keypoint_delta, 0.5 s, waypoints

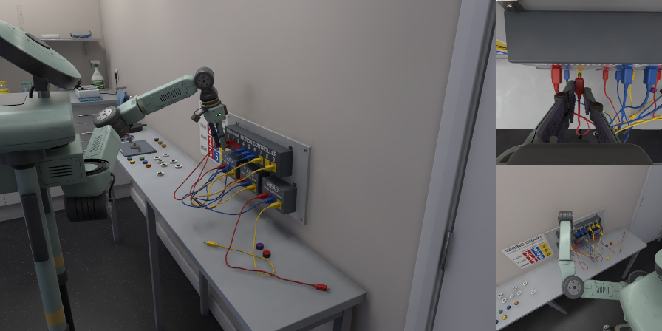R -95 423 1424, 22 97 12, 49 0 -87, 14. Base. Camera 678, 0 34 94, 100 -1 0

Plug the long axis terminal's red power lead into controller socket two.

R511500505507498490494499514
